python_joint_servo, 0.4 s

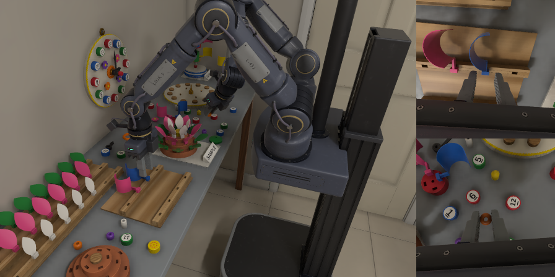R joints -11 52 26 129 -98 66 150, 389 -92 63, 46 -29 -84, -53 -85 0, 19. L joints 3 38 -21 97 -11 44 -13, 452 345 64, -7 0 -100, -4 -100 0, 29. Torso joints 526. Base. Camera 52 1056 680, 24 -81 -53, -95 -31 4
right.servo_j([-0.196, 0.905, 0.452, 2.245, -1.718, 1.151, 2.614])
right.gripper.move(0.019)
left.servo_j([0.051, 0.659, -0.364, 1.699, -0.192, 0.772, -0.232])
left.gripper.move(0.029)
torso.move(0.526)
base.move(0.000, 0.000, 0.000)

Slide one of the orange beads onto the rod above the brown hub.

right.servo_j([-0.101, 0.571, 0.528, 2.255, -1.409, 1.150, 2.378])
right.gripper.move(0.000)
